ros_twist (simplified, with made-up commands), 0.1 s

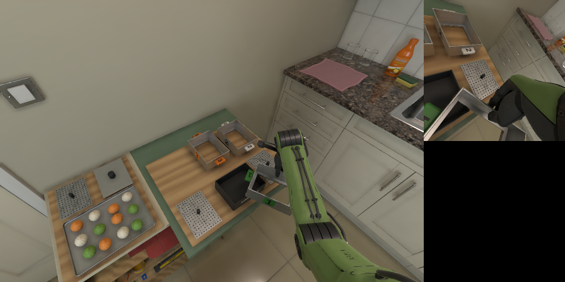R 545 -317 143, -32 8 -94, 78 -55 -31, 0, tips 15 39 124, 24 53 125, 6 54 126, -10 43 56. Base. Camera 129 -9 821, 67 -8 -74, -11 -99 0

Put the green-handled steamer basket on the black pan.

twist: {linear: {x: 0.032, y: 0.113, z: 0.007}, angular: {x: 0.02, y: 0.03, z: 0.70}}
gripper: {position: 0.000}
thumb: {thumb_x: 0.000, thumb_y: 0.000, thumb_z: 0.000}
index: {index_x: 0.000, index_y: 0.000, index_z: 0.000}
middle: {middle_x: 0.000, middle_y: 0.000, middle_z: 0.000}
ring: {ring_x: 0.000, ring_y: 0.000, ring_z: 0.000}
cmd_vel: {linear: {x: 0.000, y: 0.000}, angular: {z: 0.00}}
